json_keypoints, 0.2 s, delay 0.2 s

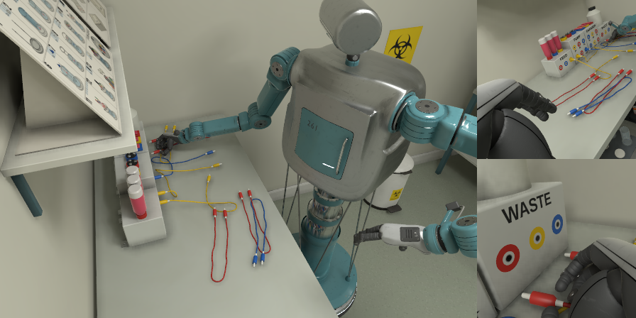R 381 -673 2, 73 -12 -67, -15 -99 1, 11, tips 18 28 107, 18 66 108, 6 43 73. L 291 328 250, -18 -34 -92, -64 75 -15, 96, tips 15 12 123, 21 -106 124, 4 -106 125. Base. Camera 920 491 978, -51 -58 -64, -75 66 0
{"right": {"points": [293.4, -659.2, 82.5, 383.5, -657.7, 1.7, 378.8, -688.8, 2.0], "thumb": [17.6, 28.2, 106.5], "index": [17.9, 66.0, 108.0], "middle": [6.2, 43.2, 73.5]}, "left": {"points": [312.5, 368.5, 361.1, 253.9, 371.9, 241.4, 328.0, 284.4, 258.9], "thumb": [15.2, 12.0, 123.1], "index": [21.2, -105.7, 124.2], "middle": [4.1, -106.2, 125.3]}, "base": [0.0, 0.0, 0.000]}

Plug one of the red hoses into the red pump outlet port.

{"right": {"points": [301.9, -659.7, 77.9, 392.0, -656.3, -2.9, 387.6, -687.5, -2.9], "thumb": [17.6, 29.0, 106.6], "index": [17.9, 65.9, 108.1], "middle": [6.2, 44.1, 76.5]}, "left": {"points": [313.3, 367.6, 361.0, 254.7, 371.1, 241.3, 328.8, 283.5, 258.7]}}
